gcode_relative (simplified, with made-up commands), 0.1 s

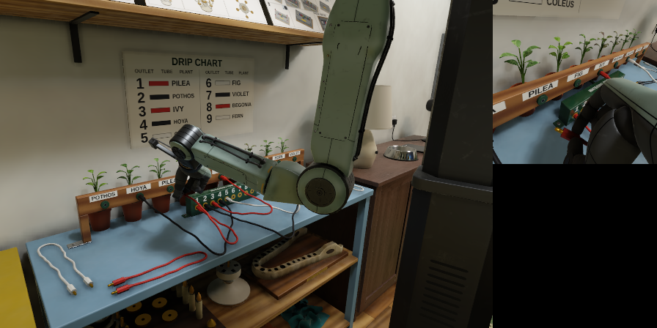R 571 -32 898, 38 10 -92, 24 -97 0, 0, tips 21 42 128, 25 67 131, 8 54 76, -14 51 68. Base. Camera -109 573 1263, 56 -78 -28, -81 -59 1

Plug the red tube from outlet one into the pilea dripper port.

G91 G1 X2.9 Y-3.5 Z0.7 A-0.1 B0.3 C-4.0 S0.0
